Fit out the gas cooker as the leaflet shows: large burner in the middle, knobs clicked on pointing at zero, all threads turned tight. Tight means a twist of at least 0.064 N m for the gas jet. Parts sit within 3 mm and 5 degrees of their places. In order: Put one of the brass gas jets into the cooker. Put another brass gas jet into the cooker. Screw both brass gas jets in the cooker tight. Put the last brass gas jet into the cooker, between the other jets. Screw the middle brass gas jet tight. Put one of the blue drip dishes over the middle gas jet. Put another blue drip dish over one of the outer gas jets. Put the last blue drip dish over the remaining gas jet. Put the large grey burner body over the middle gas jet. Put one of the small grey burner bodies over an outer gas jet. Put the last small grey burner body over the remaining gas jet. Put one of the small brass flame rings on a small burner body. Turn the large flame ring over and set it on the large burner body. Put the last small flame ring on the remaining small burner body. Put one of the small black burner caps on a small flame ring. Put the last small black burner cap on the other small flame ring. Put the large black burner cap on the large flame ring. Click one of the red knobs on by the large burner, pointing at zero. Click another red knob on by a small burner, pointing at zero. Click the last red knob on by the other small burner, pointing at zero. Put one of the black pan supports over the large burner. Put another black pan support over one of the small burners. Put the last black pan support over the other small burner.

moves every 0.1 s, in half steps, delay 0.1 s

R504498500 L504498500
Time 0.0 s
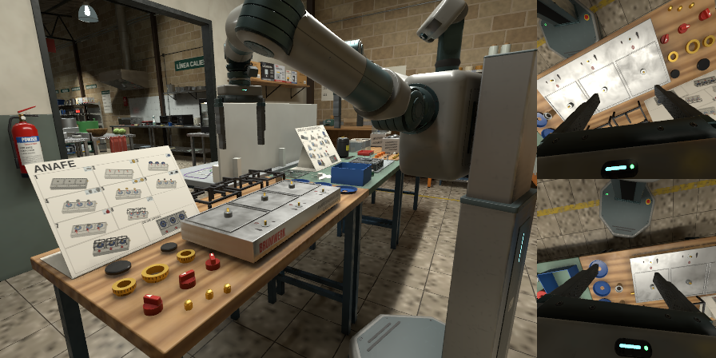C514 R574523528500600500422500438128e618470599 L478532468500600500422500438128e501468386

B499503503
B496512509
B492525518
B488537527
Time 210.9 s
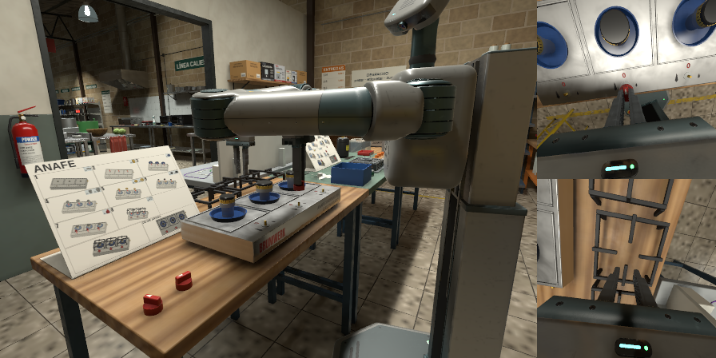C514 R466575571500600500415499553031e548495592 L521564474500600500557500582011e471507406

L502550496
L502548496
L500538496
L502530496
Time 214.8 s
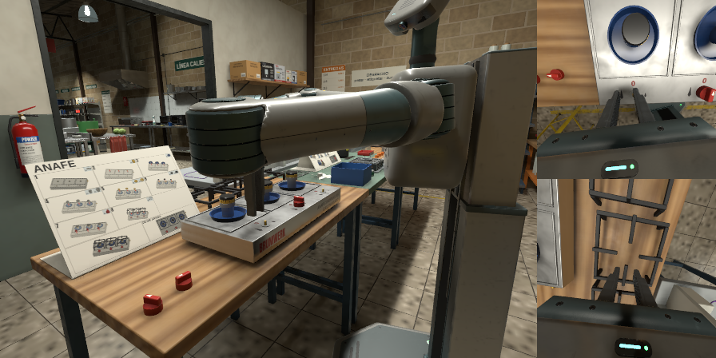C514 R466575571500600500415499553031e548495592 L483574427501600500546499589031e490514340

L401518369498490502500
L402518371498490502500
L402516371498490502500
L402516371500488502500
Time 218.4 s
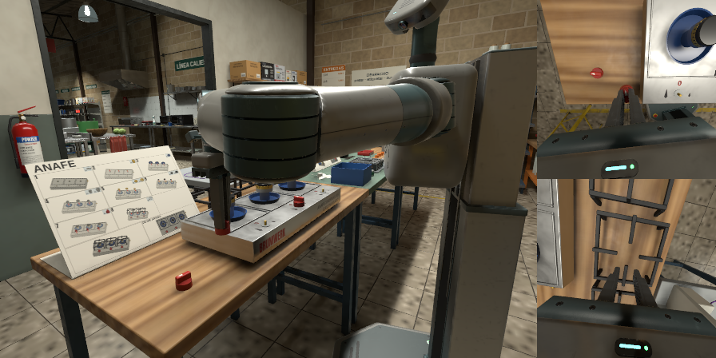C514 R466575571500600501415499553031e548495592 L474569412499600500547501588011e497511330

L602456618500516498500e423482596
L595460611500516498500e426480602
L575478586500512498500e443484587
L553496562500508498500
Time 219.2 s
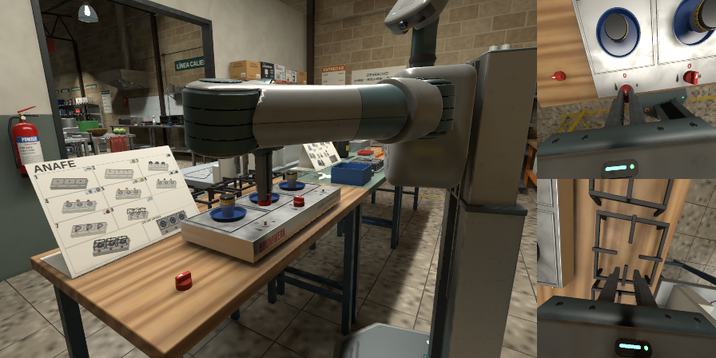C514 R465575571500600500415499553031e548495592 L494564434500600500557500582011e483508351

hold
L502520500
L502542500
L502556498
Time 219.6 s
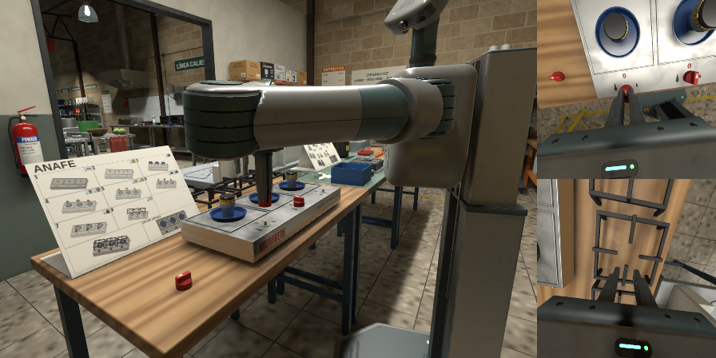C514 R466575571500600500415499553031e548495592 L494567434500600500557500582011e483510351

L502552498
L502540498
L502532500
L502526500
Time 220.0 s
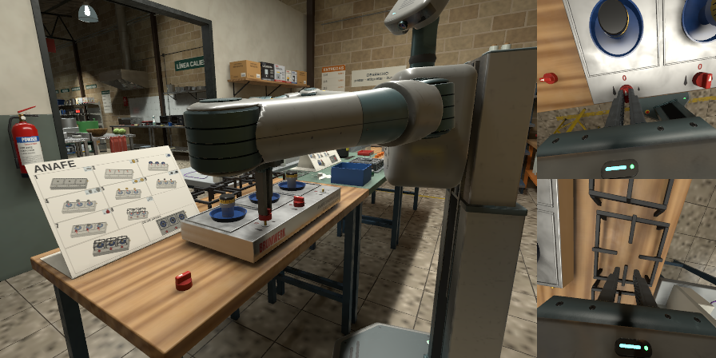C514 R466575571500600500415499553031e548495592 L494575434500600500557500582011e484515350

L502524500
L502526500
L502522500
L502518502
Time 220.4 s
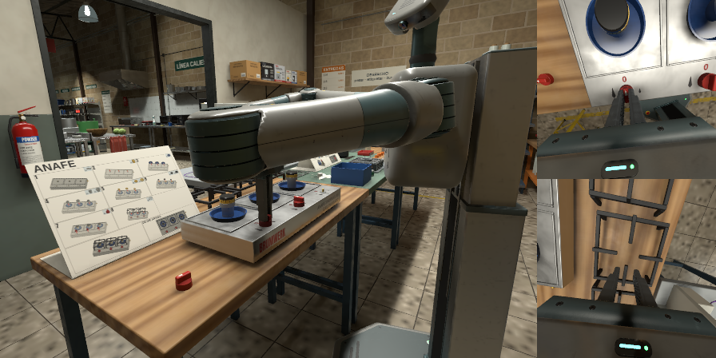C514 R466575571500600500415499553031e548495592 L494578434500600500557500582011e484517350

hold
hold
L502512502
L502504502
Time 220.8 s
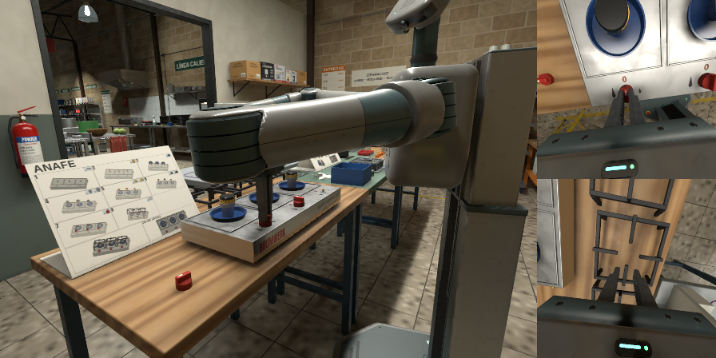C514 R466575571500600500415499553031e547495592 L494578434500600500557500582011e484517350

L502498502
L502492502
L502490502
hold
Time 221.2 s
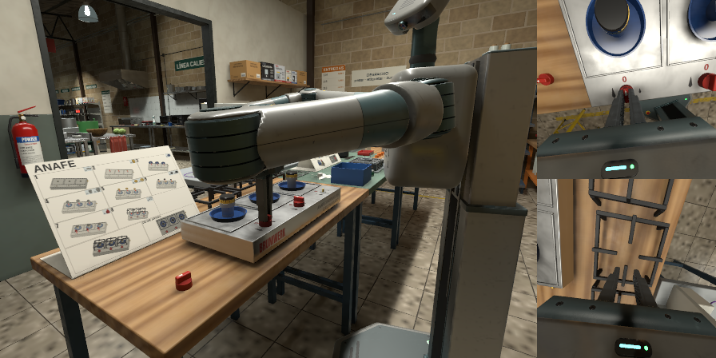C514 R465575571500600500415499553031e548495592 L494578434500600500557500582011e484517350

hold
L502490502500500500520
hold
hold
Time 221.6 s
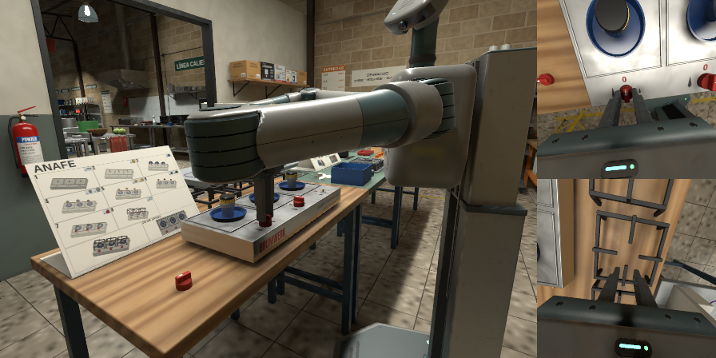C514 R466575571500600500415499553031e548495592 L494577434500600500557500582031e484516350

hold
L502496498
L500476496500496500500
L491456489500488500500
L467448466500466500500
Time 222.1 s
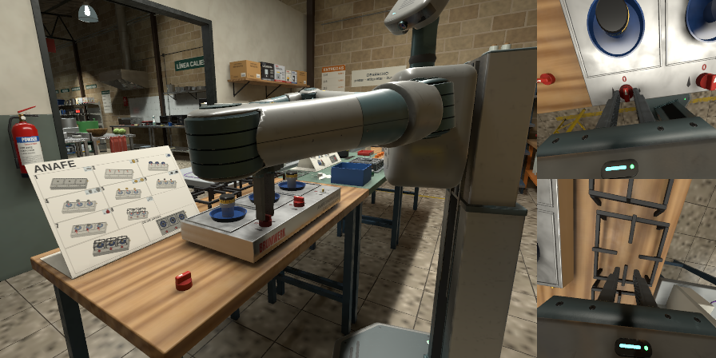C514 R465575571500600500415499553031e548495592 L494576434500600500556500583031e484515350

L441458440500442500500
L417486416500420500500
L408516403500408500503
L402538399500404500500
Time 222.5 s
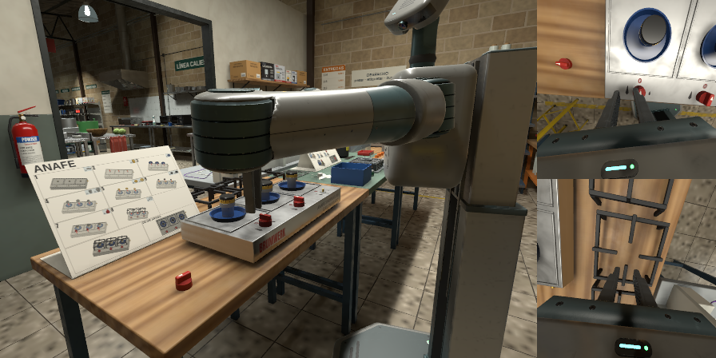C514 R466575571500600500415499553031e548495592 L485569426500600500530500595031e489511341

L402544397498402502500e548508444
L400548400498402502500e542510453
L402548399498402502500e533508465
L406546405498406502500
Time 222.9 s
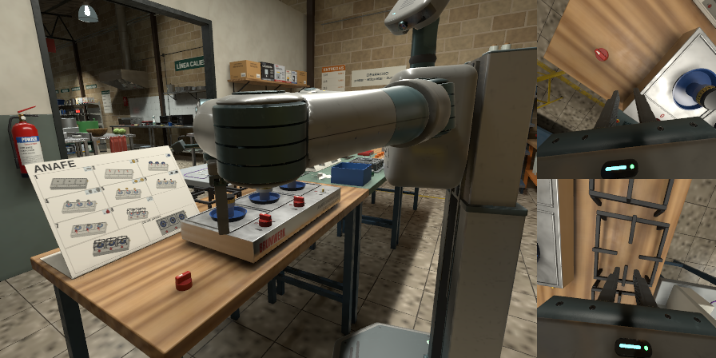C514 R466575571500600500415499553031e548495592 L467576408501600500471500596034e498513329

L415546412498414502500
L437546437498438502500
L461546461498462502500
L483532483
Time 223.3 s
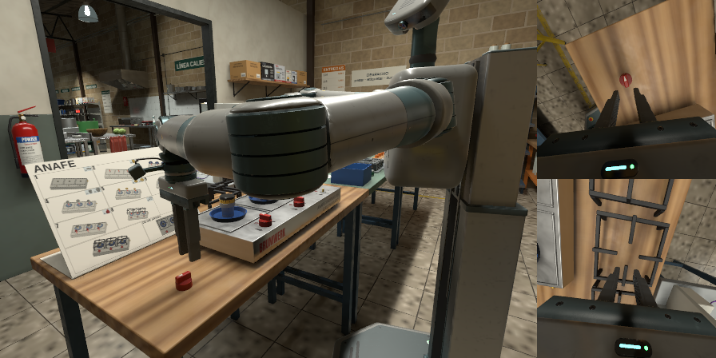C514 R465575571500600501415499553031e548495592 L450586393501600500425501567034e502516325

L496516496498494502500
hold
L502498502500500502500
hold
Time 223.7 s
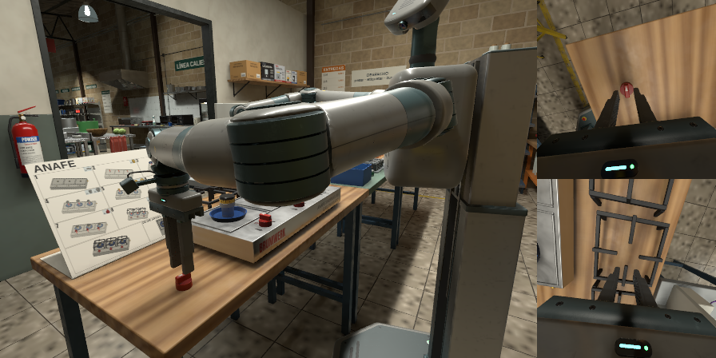C514 R466575571500600501415499553031e548495592 L449589391501600500422501563034e502517325

hold
L502512502
L502526502500502500500
L502536502500504500500
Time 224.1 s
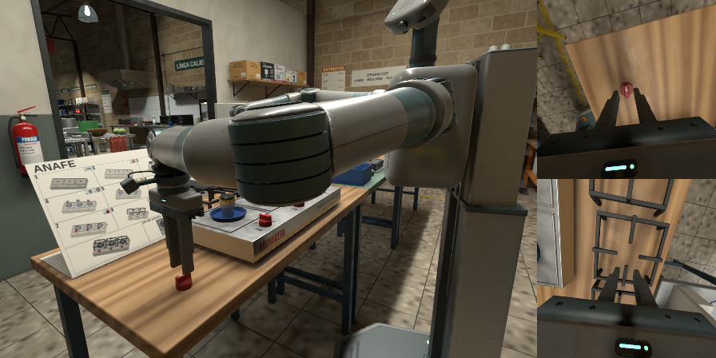C514 R466575571500600501415499553031e548495592 L449590391500600500422500563034e502517325

L502534502
L502522502
L502508502500502500466
hold
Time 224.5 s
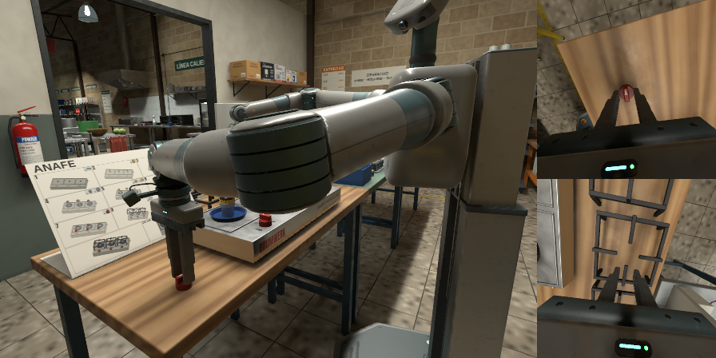C514 R465575571500600501415499553031e548495592 L448596391500600500424500564034e502519326

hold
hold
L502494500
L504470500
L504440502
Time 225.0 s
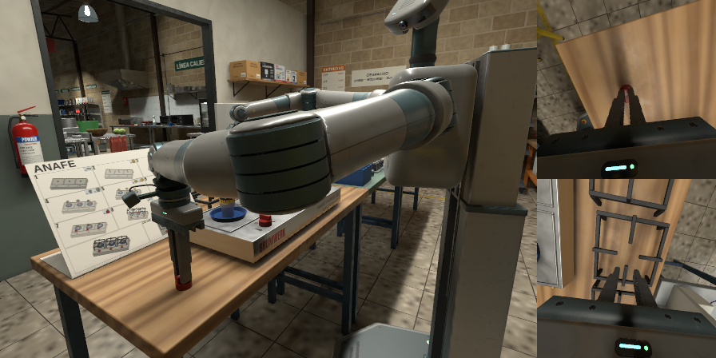C514 R465575571500600501415499553031e548495592 L448596391501600500424500565011e502519326

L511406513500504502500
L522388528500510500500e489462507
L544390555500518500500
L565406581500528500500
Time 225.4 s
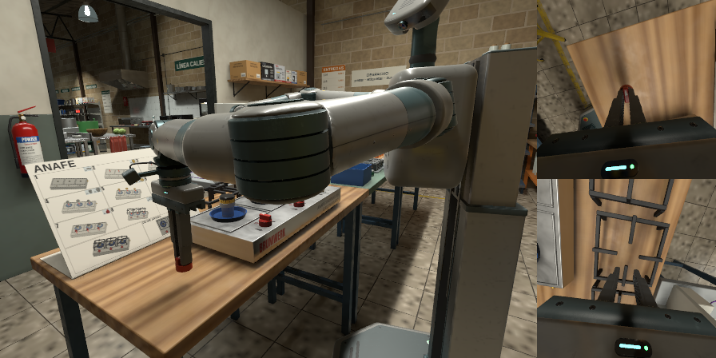C514 R466575571500600501415499553031e548495592 L451580394499600501426499568012e501513326

L583432606498536498500
L594452619498540498500
L600466627500542498500
L605474630500544498500e434492581
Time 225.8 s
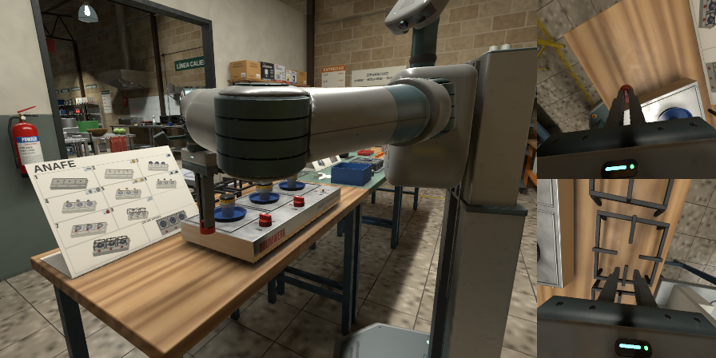C514 R466575571500600501415499553031e548495592 L465568412499600499442500582011e494511334

L605478632502544498500e431488596
L605480632500544498500
L605478632502544498500
L607480632502546498500
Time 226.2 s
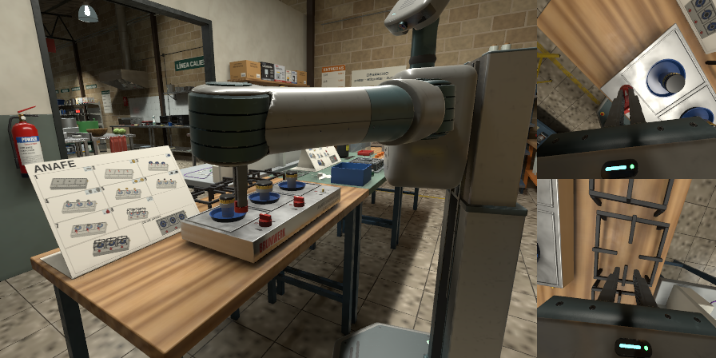C514 R465575571500600501415499553031e548495592 L483565434499600500466500594011e482509353

L605478630502546498500
L605478630500544498500
L605478630500544498500
L605478632502544500500
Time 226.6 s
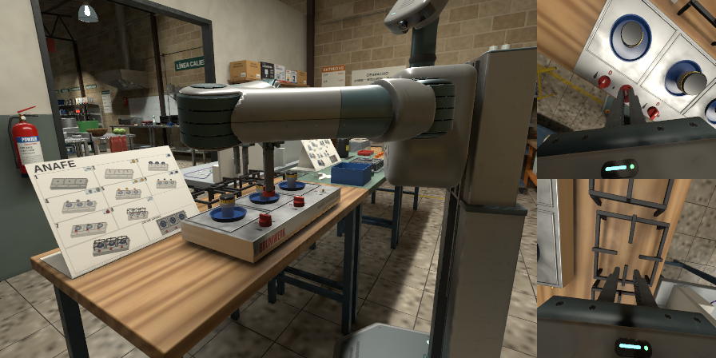C514 R466575571500600500415499553031e548495592 L502561456500600499492501600011e473506382

L605478630502544500500e484480682
L605478630502544500500e498474681
L604480628502544498500
L604478628502544498500
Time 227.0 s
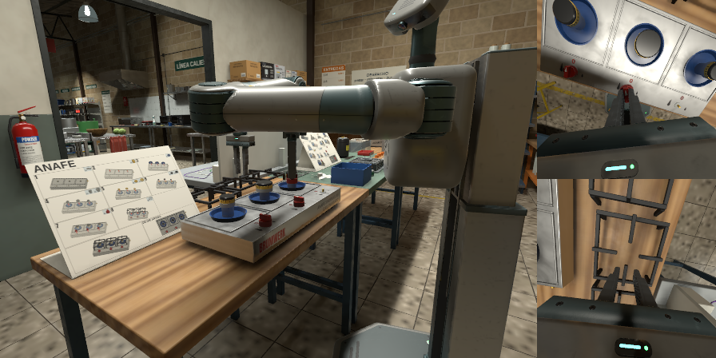C514 R466575571500600500415499553031e548495592 L520557479499600500519501598011e472501416

L604480628502544498500
L602482626502544500500
L593500617502540500500
L582522602502536500500
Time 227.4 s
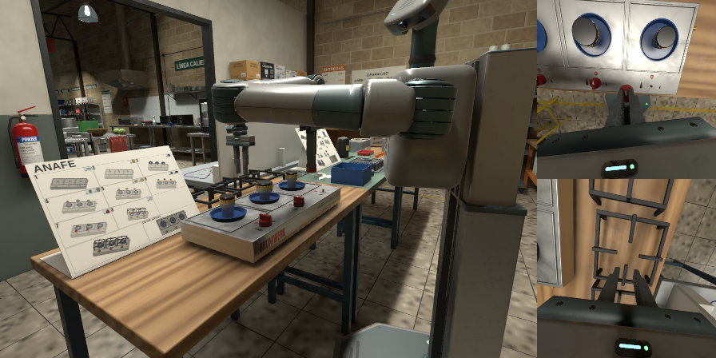C514 R466575571500600500415499553031e548495592 L536555499500600499542501591011e479499439

L555544568502524500500
L529554534
L509542509504504500500
hold
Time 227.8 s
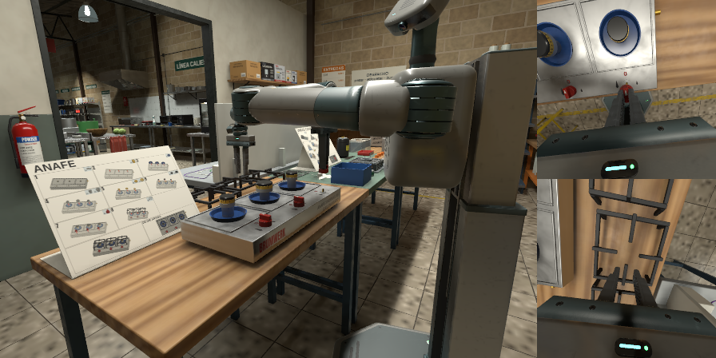C514 R466575571500600500415499553031e548495592 L548562513500600499556501583011e487504456

hold
hold
hold
hold
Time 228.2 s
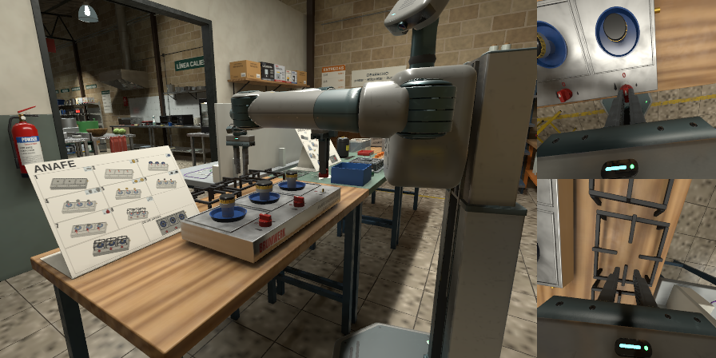C514 R466575571500600500415499553031e548495592 L548563513500600500557500582011e487505456

L500500496
L500500494
L500500494
hold
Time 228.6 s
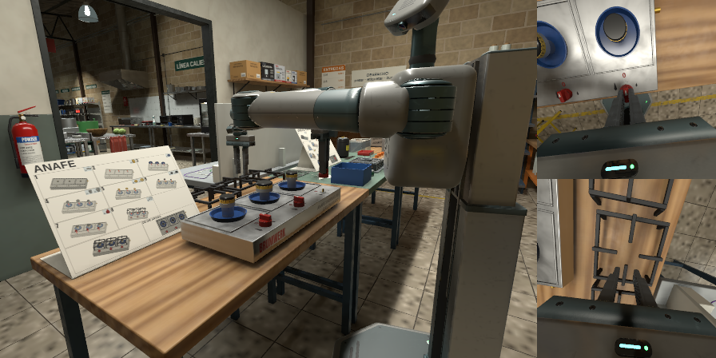C514 R466575571500600500415499553031e548495592 L548564512500600500557500582011e486505455

hold
hold
L502522498
L502544496
L502556496
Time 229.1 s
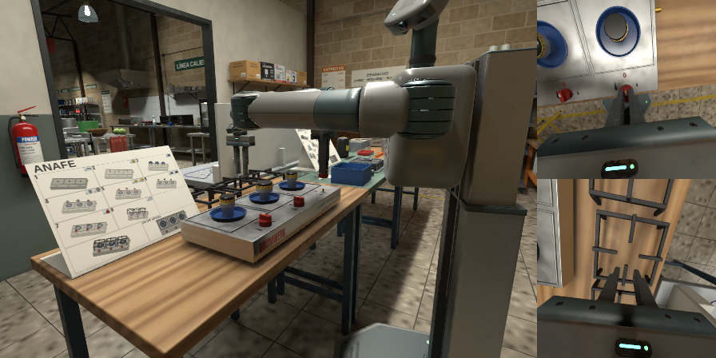C514 R466575571500600500415499553031e548495592 L548566512500600500557500582011e486507455

L500550498
L500540498
L502532498
L502526498
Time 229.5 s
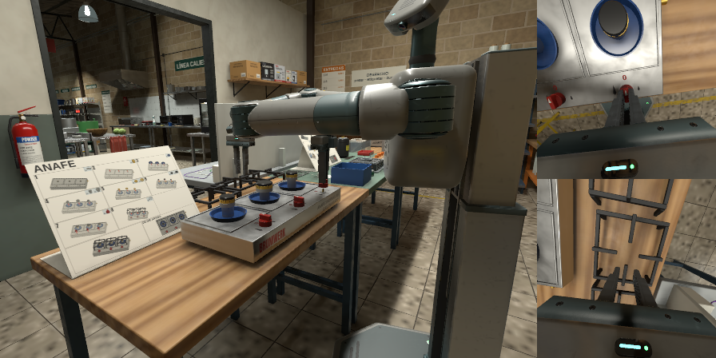C514 R466575571500600500415499553031e548495592 L548574512500600500557500582011e486511455

L502524498
L502524496
L502522498
L502520498
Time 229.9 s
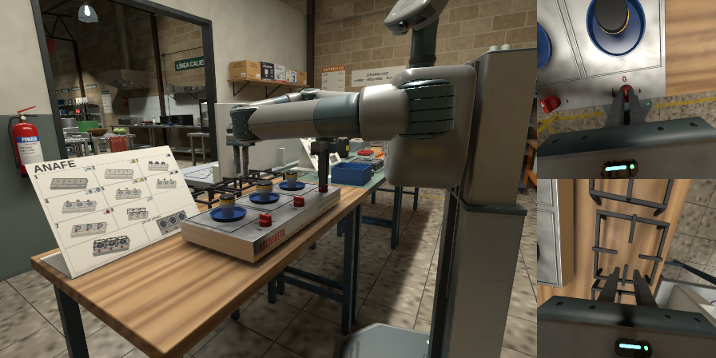C514 R466575571500600500415499553031e548495592 L548578512500600500557500582011e486514455

hold
hold
L502514498
L502506498
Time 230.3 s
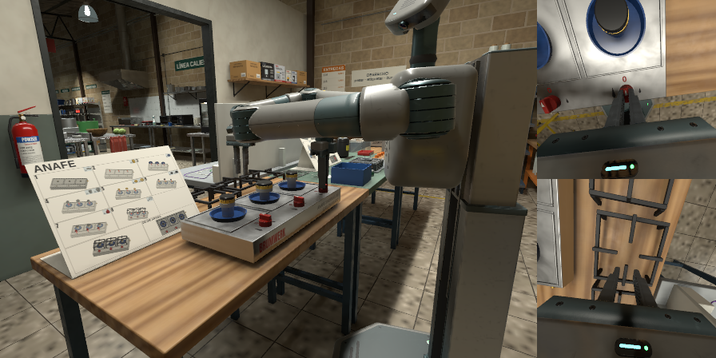C514 R466575571500600500415499553031e548495592 L548578512500600500557500582011e486514455

L502500498
L502494498
L502492498
hold
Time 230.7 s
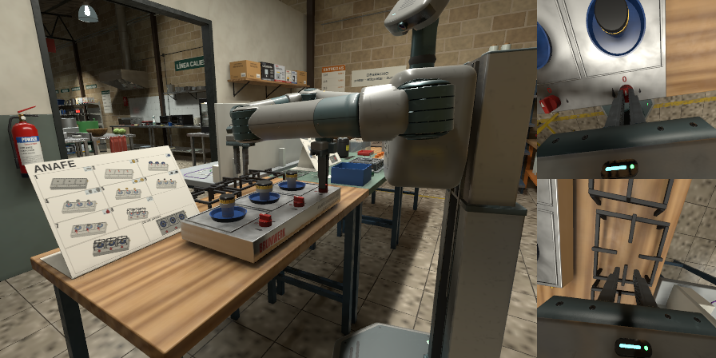C514 R466575571500600500415499553031e548495592 L548578512500600500557500582011e486514455

hold
L502492498500500500520
hold
hold
hold
